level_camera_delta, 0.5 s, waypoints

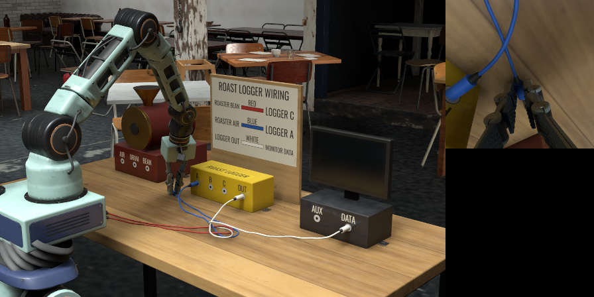R -163 652 2039, -14 94 31, -91 0 -41, 13. Base. Camera 680, 0 25 97, 100 1 0

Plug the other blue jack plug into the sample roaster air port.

R491464504500500500487 B500500500
